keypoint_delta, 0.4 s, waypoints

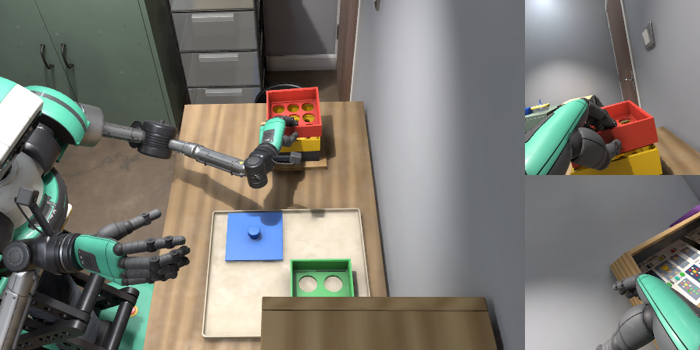R -186 696 470, 87 13 47, 48 -41 -77, 96, tips 15 -12 123, 21 106 124, 4 106 125, -13 107 122, -28 104 102. L 28 1098 1047, 50 67 55, 10 59 -80, 2, tips 15 -41 122, 22 -60 125, 5 -55 125, -13 -57 122, -28 -64 109. Base. Camera 1240, -4 77 63, 100 5 0

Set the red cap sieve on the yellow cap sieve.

R499500500501500500501501500 L496502498495501504497507496t499482492i499511496m500507497r500500500l500501500 B500500500
